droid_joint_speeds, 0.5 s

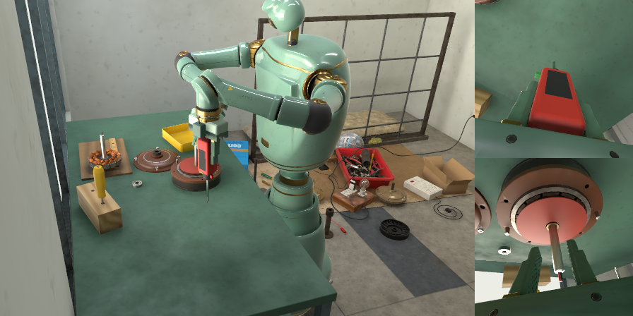R joints 89 27 -94 124 73 -81 83, 427 14 128, 41 39 -82, -70 72 0, 35. L joints 106 52 -85 89 140 -126 106, 519 320 244, 1 0 -100, -40 92 0, 42. Torso joints 330. Base. Camera 931 1362 842, -39 -79 -47, -91 42 4

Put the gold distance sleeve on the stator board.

[-0.17, -0.13, -0.04, -0.28, -0.20, 0.14, -0.14, 0.71, 0.00, 0.00, 0.00, 0.00, 0.00, 0.00, 0.00, 0.71, 0.000, 0.000, 0.000, 0.000]
